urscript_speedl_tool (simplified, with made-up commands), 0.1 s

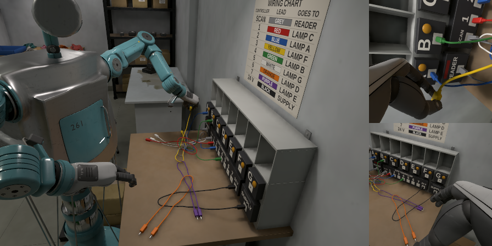R -180 397 430, -6 85 52, 97 -8 24, 96, tips 15 -12 123, 21 106 124, 4 106 125. L 51 501 1158, 0 79 61, -100 0 1, 1, tips 15 -35 124, 16 -58 125, 7 -45 63. Base. Camera 692, 1 46 89, 100 -3 0

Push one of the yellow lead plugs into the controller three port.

right: speedl(in_tool([0.000, 0.000, 0.000, 0.00, 0.00, 0.00]), a=5)
right: rq_move(0)
right: set_thumb([0.000, 0.000, 0.000])
right: set_index([0.000, 0.000, 0.000])
right: set_middle([0.000, 0.000, 0.000])
left: speedl(in_tool([0.060, -0.136, -0.100, 0.78, -0.08, 0.92]), a=5)
left: rq_move(255)
left: set_thumb([0.000, 0.000, 0.000])
left: set_index([0.000, 0.000, 0.000])
left: set_middle([0.000, 0.000, 0.000])
set_base([0.000, 0.000, 0.00])
